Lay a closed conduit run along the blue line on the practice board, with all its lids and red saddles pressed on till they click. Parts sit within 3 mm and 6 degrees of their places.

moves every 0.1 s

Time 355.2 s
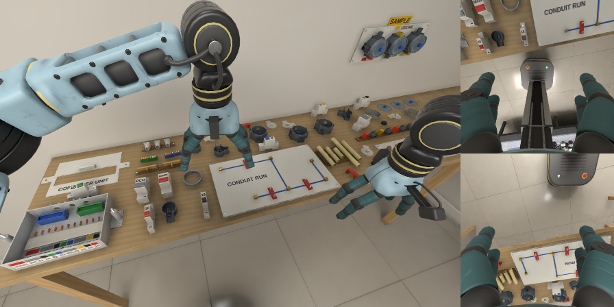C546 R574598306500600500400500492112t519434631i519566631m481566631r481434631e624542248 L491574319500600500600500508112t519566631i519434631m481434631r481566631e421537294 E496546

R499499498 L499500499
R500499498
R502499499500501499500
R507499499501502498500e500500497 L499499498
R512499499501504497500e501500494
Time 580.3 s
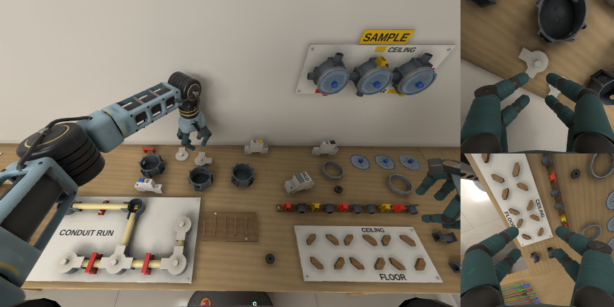C552 R608601293500600500535500594049t518467631i519533631m481533631r481467631e624550218 L467632365500600500413500450022t518520631i519481631m481481631r481520631e427568301 E500552

L499515499
L498530500499501499500
L498541500
L498541501
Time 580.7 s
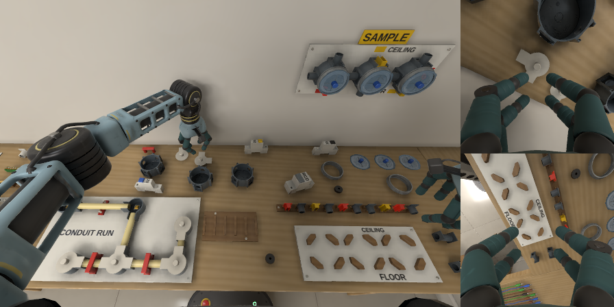C552 R608601293500600500535500594049t518467631i519533631m481533631r481467631e624550218 L467640366500600499413500451022t518520631i519481631m481481631r481520631e430571300 E500552

L499536500
L499528499
L499517498
hold
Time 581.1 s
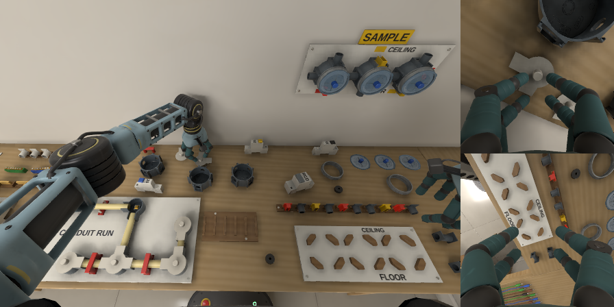C552 R608601293500600500535500594049t518467631i519533631m481533631r481467631e623550218 L467650366500600499413500451022t518520631i519481631m481481631r481520631e434575299 E500552

hold
hold
hold
Lt500495500i500505500m500505500r500496500
L500500499
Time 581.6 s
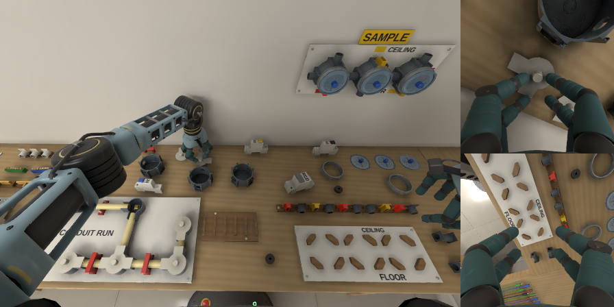C552 R608601293500600500535500594049t518467631i519533631m481533631r481467631e624550218 L467651366500600500413500451018t518517631i519483631m481483631r481518631e435575299 E500552

Li500505500r500496500
Lt500495500i500505500m500505500r500496500
Li500505500m500505500r500496500
Lt500501500i500501500r500496500
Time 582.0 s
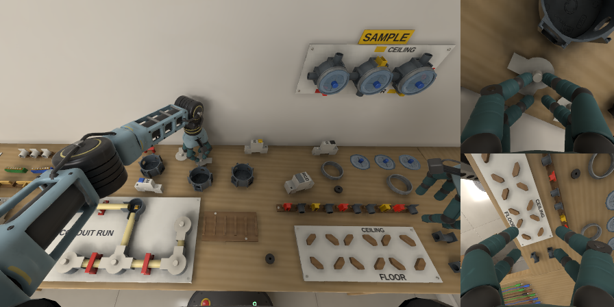C552 R608601293500600500535500594049t518467631i519533631m481533631r481467631e624550218 L467651366500600500413500451011t518513631i519486632m481488631r481513631e435575299 E500552

Lt500501500m500505500r500496500
Lm500505500r500496500
Lm500505500r500496500
Lm500504500r500496500
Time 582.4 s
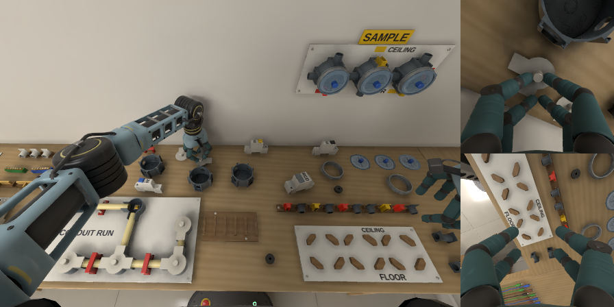C552 R608601293500600500535500594049t518467631i519533631m481533631r481467631e624550218 L467651366500600499413500451012t518515631i519486632m481494631r481509631e435575299 E500552

Lr500496500
Lr500495500
Lt500492497i500512495m500511495r500490495
Lt500487495i500520491m500518490r500483491
L499494498t500490496i500516493m500515492r500487492
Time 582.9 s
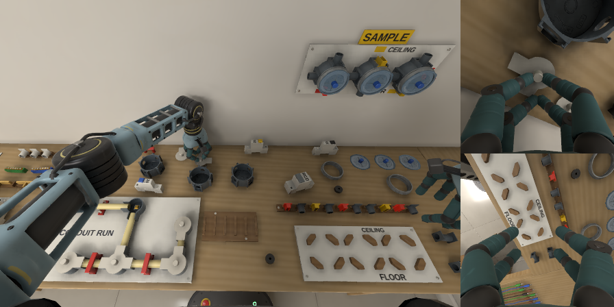C552 R608601293500600500535500594049t518467631i519533631m481533631r481467631e624550218 L467651366500600499413500451008t518513631i519488631m481495631r481506631e435575299 E500552

L499485498t500490496i500516493m500515492r500486493
L498475498
L498468498
L495460494
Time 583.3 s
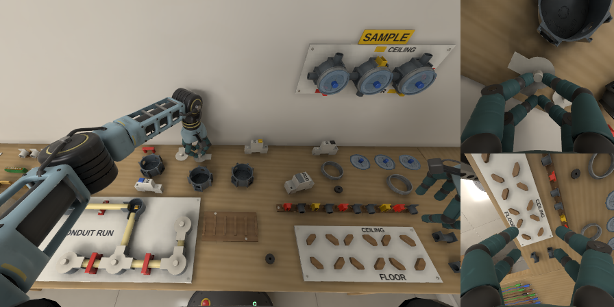C552 R608601293500600500535500594049t518467631i519533631m481533631r481467631e624550218 L467645366500600500413500451008t518513631i519488631m481495631r481506631e431573300 E500552

L491452488t500489496i500517492m500516491r500485492
L486452481500505500500t500487494i500520490m500519489r500482490
L483461476500514500500t500485493i500523488m500522487r500479488
L482473476499527500500t500483492i500526486m500525484r500476485
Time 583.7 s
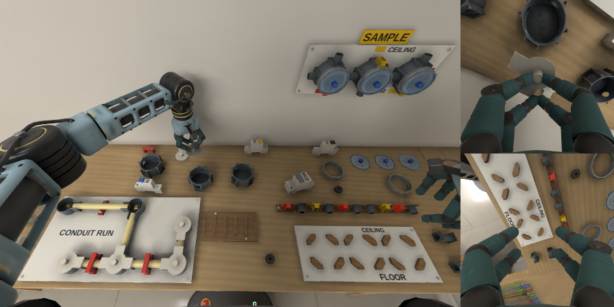C552 R608601293500600500535500594049t518467631i519533631m481533631r481467631e624550218 L463629360500600501409500459007t518512630i519489631m481496630r481506630e419568299 E500552

L483484478499539500500t500482491i500529483m500527482r500474483
L484491479499548500500t500481490i500530481m500528480r500472481
L484494478499553500500
L482496474500554500500
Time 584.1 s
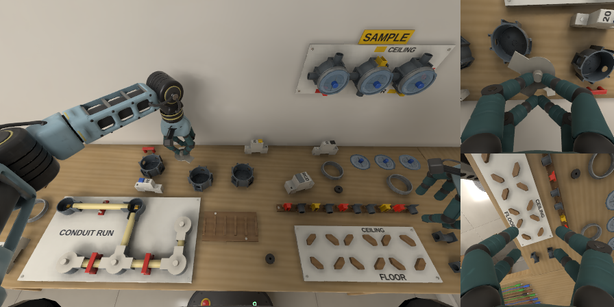C552 R608601293500600500535500594049t518467631i519533631m481533631r481467631e624550218 L458625353500600500401500512007t518512630i519489631m481496630r481506630e409566295 E500552

L478497470500555500500
L476499467500554500500
L474500466499555500500
L474500465499554501500
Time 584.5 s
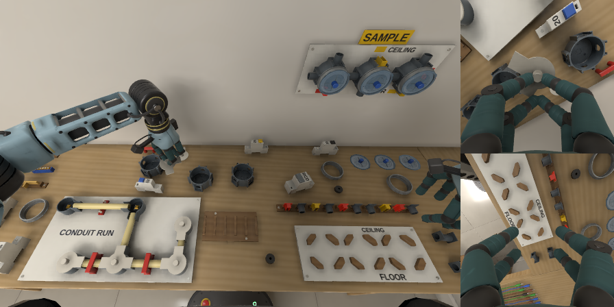C552 R608601293500600500535500594049t518467631i519533631m481533631r481467631e624550218 L450625343500600500427500569007t518512630i519489631m481496630r481506630e398565289 E500552

L474500464499554501500
L474500464500554500500
L474500464499555500500
L474500465499555500500
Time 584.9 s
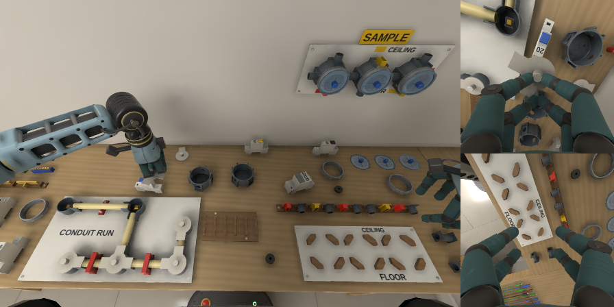C552 R608601293500600500535500594049t518467631i519533631m481533631r481467631e624550218 L442625331500600500482500598007t518512630i519489631m481496630r481506630e388563279 E500552

L475500466499555500500
L477501468500554500500e479490471
L480501471500554500500
L483502475500554500500
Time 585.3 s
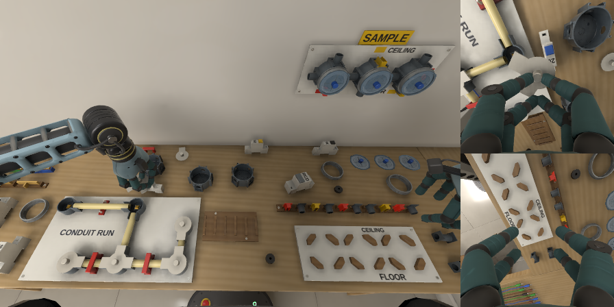C552 R608601294500600500535500594049t518467631i519533631m481533631r481467631e624550219 L435625322500600501537499593007t518512630i519489631m481496630r481506630e380560269 E500552

R499500499 L485502479499555500500
L485506479499549501500
L482510476499537501500
L482518475500524500500
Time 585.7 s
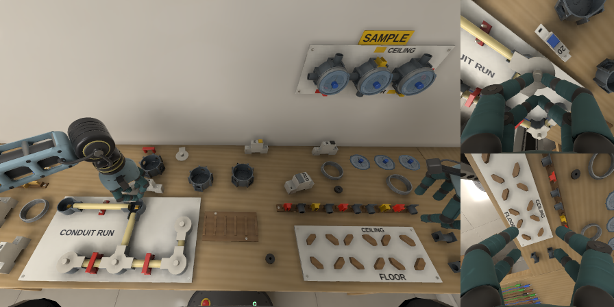C552 R608601294500600500535500594049t518467631i519533631m481533631r481467631e624550219 L429628313500600500583500556007t518512630i519489631m481496630r481506630e376559262 E500552

L484527477
L488527483
L494518491
L497508496
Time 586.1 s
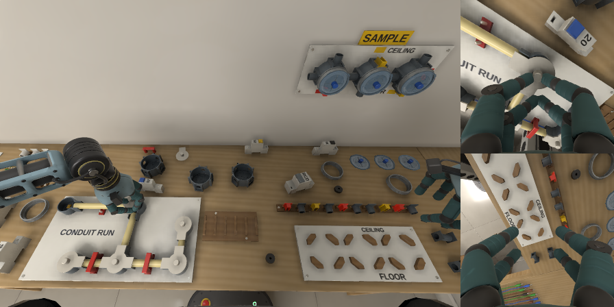C552 R608601294500600500535500594049t518467631i519533631m481533631r481467631e624550219 L426636309500600500587500550007t518512630i519489631m481496630r481506630e374559256 E500552

hold
hold
hold
L501504499501500502500
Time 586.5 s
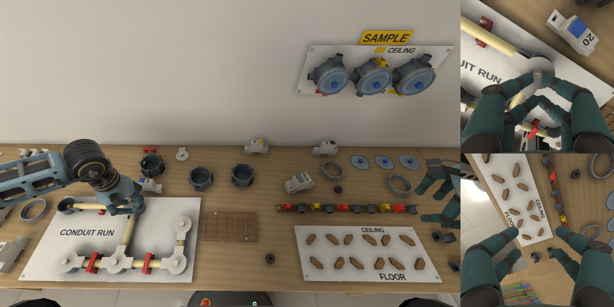C552 R608601294500600500535500594049t518467631i519533631m481533631r481467631e624550219 L426636308500600500587500550007t518512630i519489631m481496630r481506630e374559256 E500552

L501509498
L501513498501500502500
L500513498
L500512499
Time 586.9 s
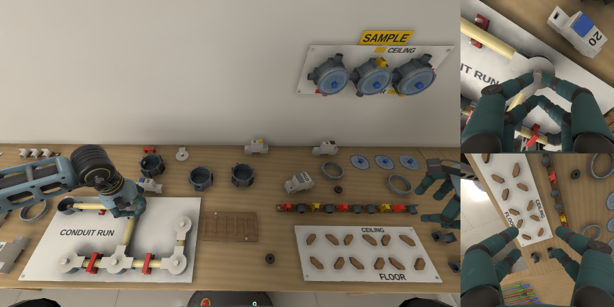C552 R608601294500600500535500594049t518467631i519533631m481533631r481467631e624550219 L426640308498600501587501550007t518512630i519489631m481496630r481506630e375561257 E500552

L500511499
L500508499
hold
hold
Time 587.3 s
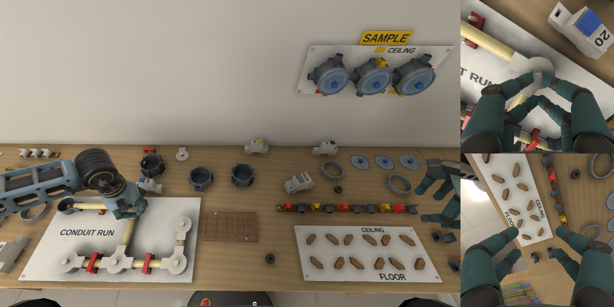C552 R608601294500600500535500594049t518467631i519533631m481533631r481467631e624550219 L426643308498600501587501550007t518512630i519489631m481496630r481506630e375562258 E500552

hold
L500503499
L500506499t501482491i500531481
L500509499
L499511499
L499512499
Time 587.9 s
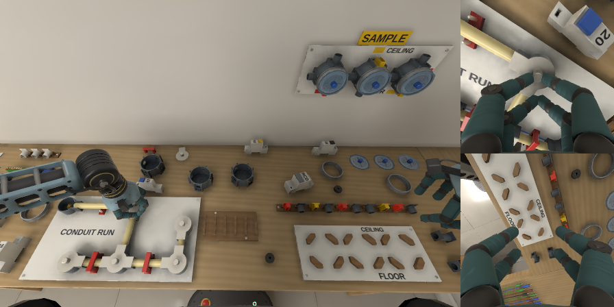C552 R608601294500600500535500594049t518467631i519533631m481533631r481467631e624550220 L426643309497600502587502550006t519512630i519489630m481497630r481506630e375562259 E500552

L499513499t500481491i500530483m500528481
hold
hold
L499510499
L499507499
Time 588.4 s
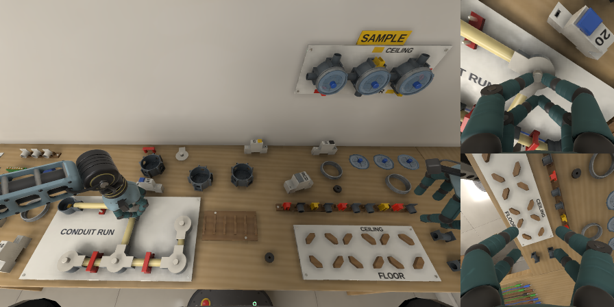C552 R608602294500600500535500594049t518467631i519533631m481533631r481467631e623550220 L425643309497600502587502550006t518512630i519489630m481497630r481506630e375562259 E500552

L499503499
L499501499
L499500499
hold
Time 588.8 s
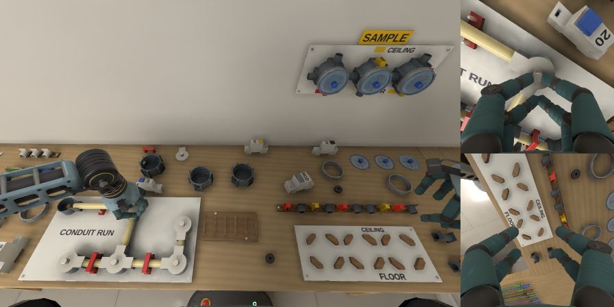C552 R608601294500600500535500594049t518467631i519533631m481533631r481467631e624550219 L426643308497600501587502550007t518512630i519489630m481496630r481506630e375562258 E500552

hold
Lt500485493i500523487m500522486r500478487
L500499499t500495498i500508496m500508496r500492496
Lt500501500i500499500m500499500r500501500
L499498499t500503500i500497500m500497500r500503500
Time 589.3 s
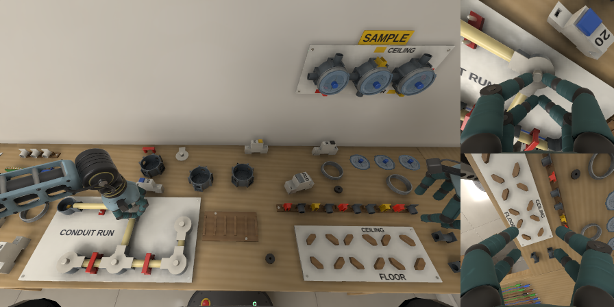C552 R608601294500600500535500594049t518467631i519533631m481533631r481467631e624550219 L426643308498600501587501550010t518514630i519487631m481495631r481508631e375562258 E500552

L499490499t500505500i500496500m500495500r500504500
L499480500t500508500i500493500m500487500r500509500
L500469503t500506500i500495500r500509500
L500463509500499500500t500501500i500497500
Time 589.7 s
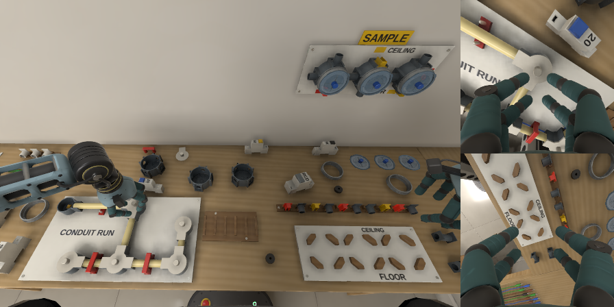C552 R608601294500600500535500594049t518467631i519533631m481533631r481467631e624550219 L426636309498600501587501550023t518521630i519481631m481484631r481516631e375560257 E500552

L500464521500493500500t500498501
L500470534500483500500t500498501e507496521
L500479545500469500500e513498532
L500487553500456499500
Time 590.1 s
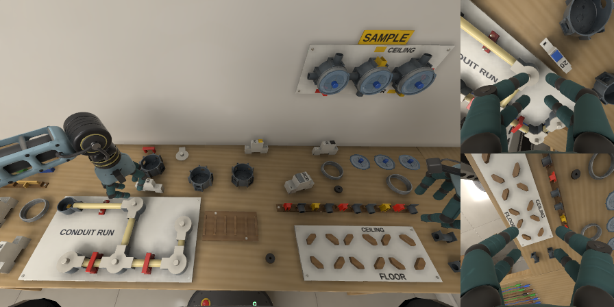C552 R608601294500600500535500594049t518467631i519533631m481533631r481467631e624550219 L426626320498600500573501568022t518519631i519481631m481482631r481518631e376559262 E500552

L500493561500448499500
L499497564500445499500
L499500560501446499500
L500504551502451499500
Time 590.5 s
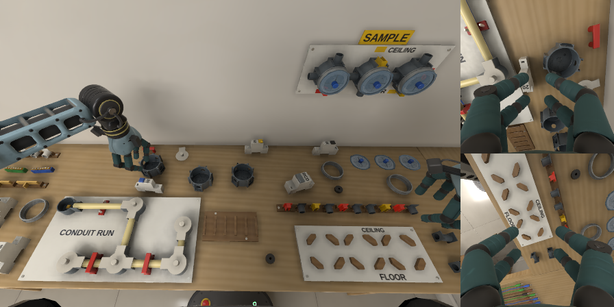C552 R608601293500600500535500594049t518467631i519533631m481533631r481467631e624550218 L426625341500600498520502598022t518519631i519481631m481482631r481519631e385560276 E500552

L500509543502466500500
L499515536
L499513524
L499508512501498500500
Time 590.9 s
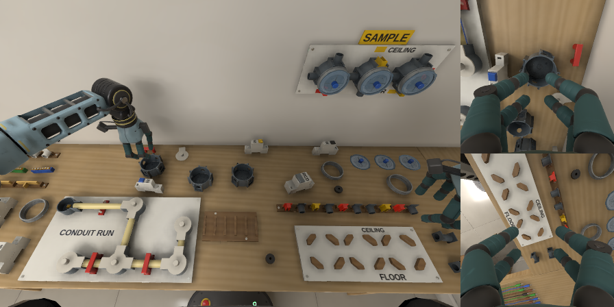C552 R608601293500600500535500594049t518467631i519533631m481533631r481467631e624550218 L426629352500600499497501600022t518519631i519481631m481482631r481519631e392563284 E500552

hold
hold
L499500499
hold
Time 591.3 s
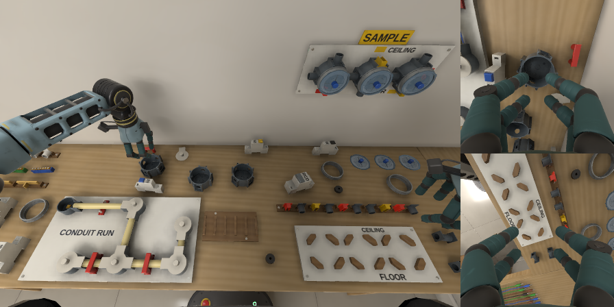C552 R608601293500600500535500594049t518467631i519533631m481533631r481467631e624550218 L426629353500600500497500600022t518519631i519481631m481482631r481519631e393563285 E500552

L499504499t500495500i500504500m500504500r500496500
L499511499
L499517499t500495500i500504500r500496500
L500521499501500500500t500495500i500504500m500504500r500496500
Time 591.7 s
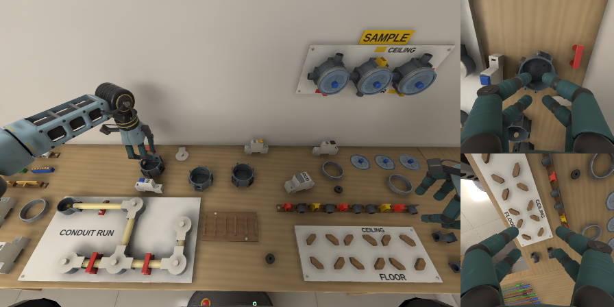C552 R608601293500600500535500594049t518467631i519533631m481533631r481467631e624550218 L425632353500600499497501600013t518514631i519484631m481485631r481515631e393564285 E500552

L500522499t500495500i500504500m500504500r500496500
L500522499t500495500i500504500r500496500
L499521499t500495500i500504500m500504500r500496500
L499520499t500495500i500504500m500504500r500496500
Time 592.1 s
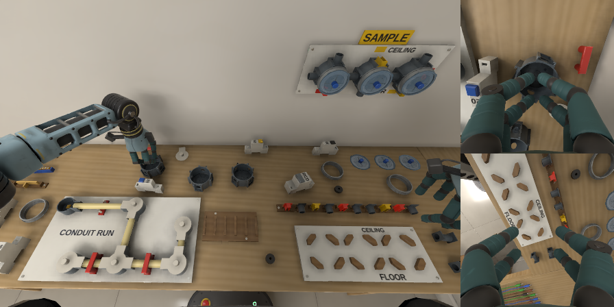C552 R608601293500600500535500594049t518467631i519533631m481533631r481467631e624550218 L426641353500600500497500600002t518507631i519489631m481490631r481510631e395567285 E500552

L499518499t500496500i500504501r500496501
L500517499i500504500m500504500r500496500
L502514497i500505500m500504501r500496500
L505510495
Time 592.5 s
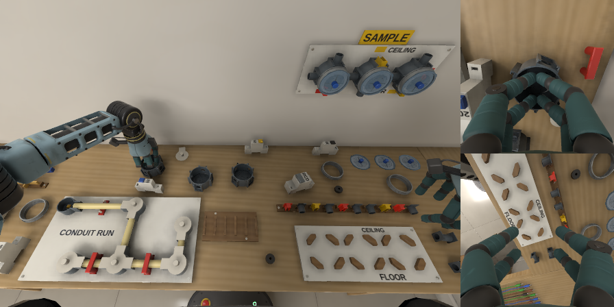C552 R608601293500600500535500594049t518467631i519533631m481533631r481467631e624550218 L426646353500600500497500600000t518505632i519492632m481493631r481507631e396570285 E500552

L508506493t500495498i500507497m500504498r500494498
L510503491t500496498i500506497
L512501491m500503498r500495498
L512500490t500496498i500506497m500504498r500495497
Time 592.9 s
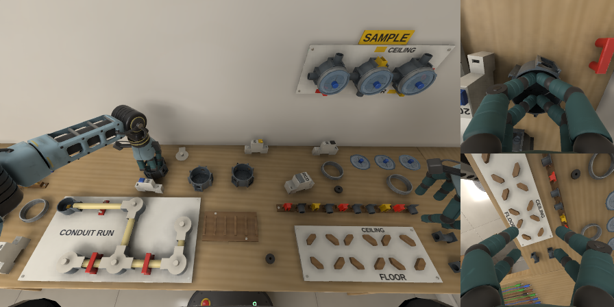C552 R608601293500600500535500594049t518467631i519533631m481533631r481467631e624550218 L429648350500600500497500600000t518505631i519493631m481493631r481506631e396570285 E500552

L512499491
L512499491r500495498
L509497493
L505493496t500497498
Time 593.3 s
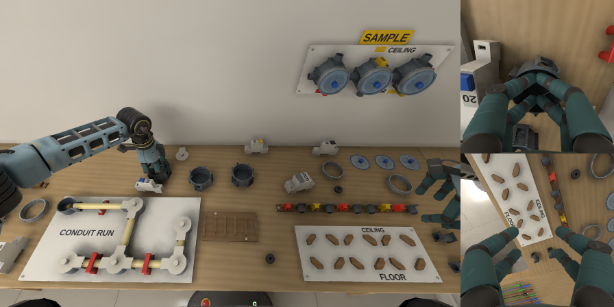C552 R608601293500600500535500594049t518467631i519533631m481533631r481467631e624550218 L433647348500600500497500600000t518505631i519493631m481493631r481506631e396571284 E500552

L500485499i500505498
L498476501500500500500
L497475501
Lt500497499m500504498
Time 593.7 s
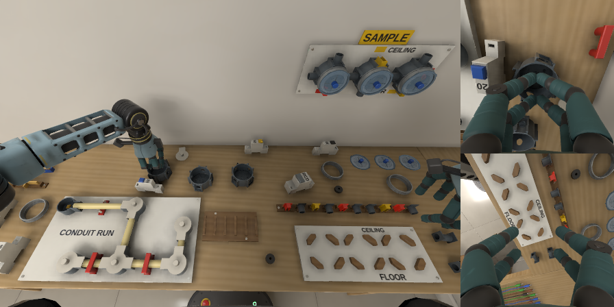C552 R608601293500600500535500594049t518467631i519533631m481533631r481467631e624550218 L433641348500600501497499600000t518505631i519493631m481493631r481506631e394568284 E500552

Lr500496498
hold
L500499499
hold
L499496499t500498499i500504498m500503498
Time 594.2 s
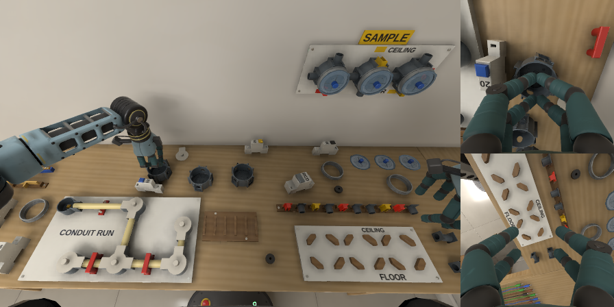C552 R608601293500600500535500594049t518467631i519533631m481533631r481467631e624550218 L433639348500600500497500600000t518505631i519493631m481493631r481506631e394568284 E500552

L497483502t500502499i500500499m500499499r500501499
L494469507502500500500t500510500i500492500m500492500r500509500e497485502
L485462519509500500500t500515500i500487500m500488500r500514500
L475464532517500500500m500489501
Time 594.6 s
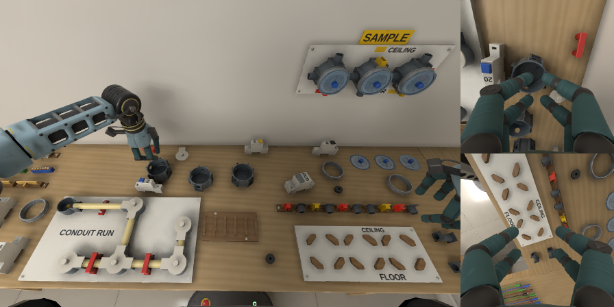C552 R608601293500600500535500594049t518467631i519533631m481533631r481467631e624550218 L430630353500600506497494600016t518517631i519484631m481485631r481515631e393564284 E500552

L466478543527500500500t500506500
L462493549531500500500i500497500m500497500
L467511542525500500500m500499500
L476521531
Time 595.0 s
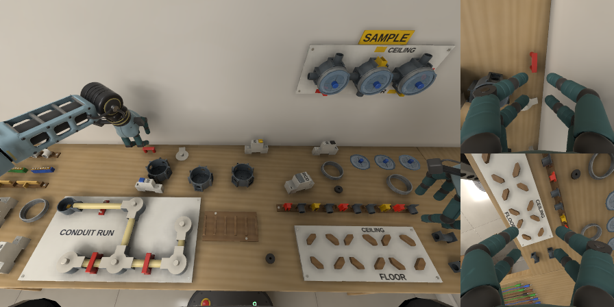C552 R608601293500600500535500594049t518467631i519533631m481533631r481467631e624550219 L419628368500594534497466594024t518520631i519480631m481480631r481520631e389563280 E500552

L486520517
Lt500499500i500501500m500501500r500499500
L498505501
L499501499501500500500
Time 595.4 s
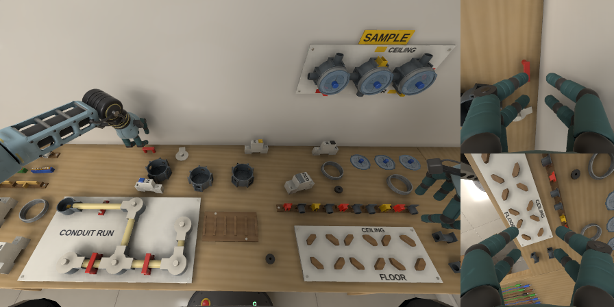C552 R608601293500600500535500594049t518467631i519533631m481533631r481467631e624550218 L417632371500593537497463593023t518520631i519480631m481481631r481519631e390565281 E500552

hold
hold
L500515500
L500531501500501500500
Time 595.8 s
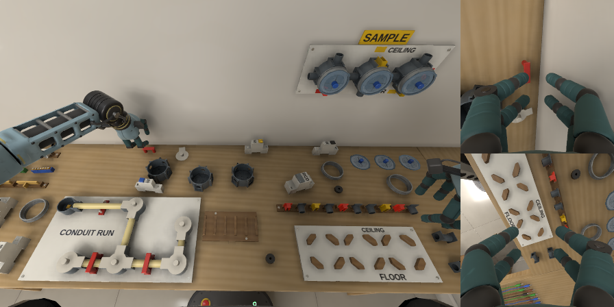C552 R608601293500600500535500594049t518467631i519533631m481533631r481467631e624550219 L417635372500593537497463593022t518519631i519481631m481481631r481519631e390566281 E500552

L500541501
L500542501
L499536500
L500528499501500500500
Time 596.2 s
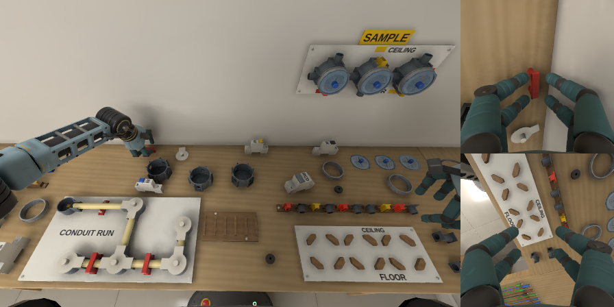C552 R608601293500600500535500594049t518467631i519533631m481533631r481467631e624550218 L416648372500593537498463593022t518519631i519481631m481481631r481519631e394571283 E500552

L500517499
hold
L499502499
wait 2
Lt500495500i500505500m500505500r500496500
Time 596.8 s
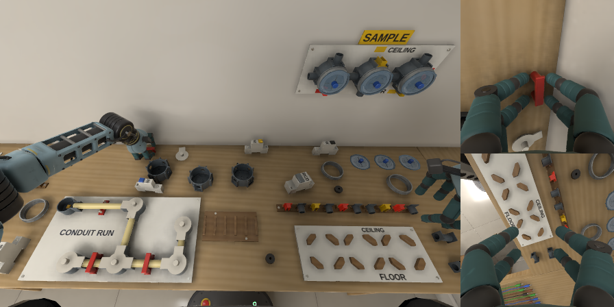C552 R608601293500600500535500594049t518467631i519533631m481533631r481467631e624550218 L416651372500593538498462593022t518519631i519481631m481481631r481519631e395573283 E500552

L500500499
Lt500495500i500505500r500496500
Lt500495500i500505500m500505500r500496500
Lt500495500i500502500m500505500r500496500
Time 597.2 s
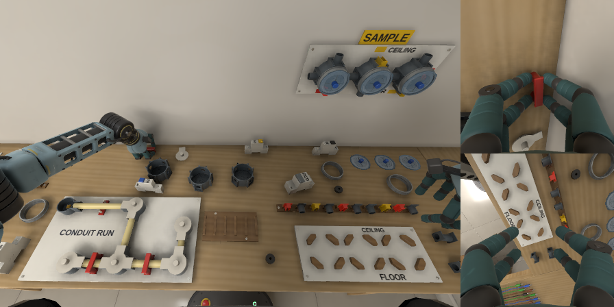C552 R608601293500600500535500594049t518467631i519533631m481533631r481467631e624550218 L417651372500593538498462593012t518514631i519486631m481486631r481515631e395573283 E500552

Lt500499500m500501500r500499500
Lt500494497i500511495m500510496r500490496
Lt500489494i500520490m500518490r500482491
Lt500485492i500525487m500523487r500477488
